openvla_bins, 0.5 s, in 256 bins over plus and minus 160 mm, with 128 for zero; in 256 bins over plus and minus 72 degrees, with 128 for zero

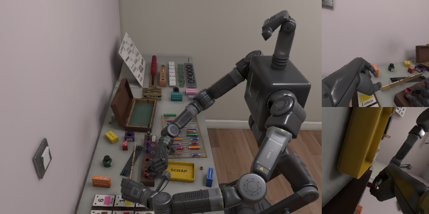R -59 289 1223, -81 55 -19, 49 47 -73, 3, tips 16 34 124, 16 59 125, 7 45 63, -10 43 56, -22 42 51. L -123 311 1128, -21 12 97, 91 38 15, 11, tips 15 -29 124, 15 -66 125, 7 -43 74, -10 -40 66, -21 -39 59. Base. Camera 980, 2 -83 -56

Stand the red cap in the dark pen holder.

128 128 128 128 128 128 26 127 122 129 128 134 129 128 128 128 128 128 128 128 128 128 128 128 128 128 128 128 29 128 128 128 128 128 128 128 128 128 128 128 128 128 128 128 128 128 128
